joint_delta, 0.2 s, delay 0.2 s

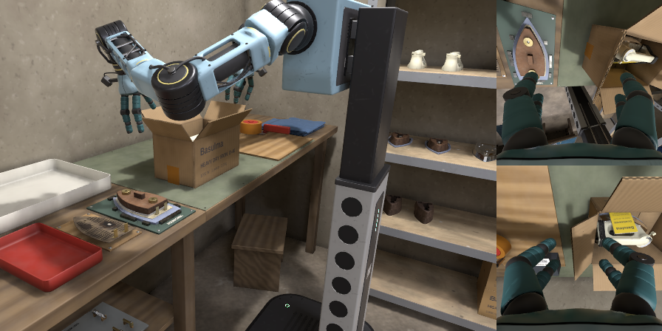R joints 89 51 -93 129 76 -85 -12, 402 -140 246, 20 0 -98, -1 100 0, 64, tips 18 -40 131, 19 40 131, -19 40 131, -19 -40 131. L joints 33 54 -21 101 84 -106 131, 441 285 243, -10 -34 -93, 20 -93 32, 112, tips 19 66 131, 19 -66 131, -19 -66 131, -19 66 131. Torso joints 797. Base. Camera -309 1059 472, 45 -83 -33, -87 -49 3

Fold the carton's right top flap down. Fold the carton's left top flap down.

R500501501501501500500501t500500500i500500500m500500500r500500500 L743416222476452520569500 B500500500
